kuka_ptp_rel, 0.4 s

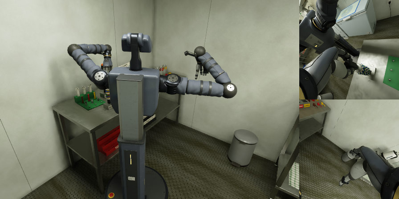R joints 114 99 -69 134 -96 107 -123, 331 -430 1179, 0 0 -100, 87 -50 0, 96, tips 15 -12 123, 21 106 124, 4 106 125, -13 107 122, -28 104 102. L joints 133 51 -133 93 142 -109 -133, 409 318 1115, 0 -1 -100, 97 23 0, 21, tips 14 -30 124, 24 -65 125, 6 -66 125, -10 -43 56, -22 -41 51. Torso joints 703. Base. Camera -953 -188 1613, 88 9 -46, 11 -99 2

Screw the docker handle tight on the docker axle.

L: PTP_REL {A1 1.52, A2 -1.00, A3 -2.60, A4 -0.01, A5 0.93, A6 0.92, A7 -1.26}
L: GRIP(11.7)
L: SET_thumb({thumb_x -0.9, thumb_y 15.4, thumb_z 4.8})
L: SET_index({index_x 0.5, index_y -8.2, index_z 2.3})
L: SET_middle({middle_x 0.7, middle_y -7.3, middle_z 2.5})
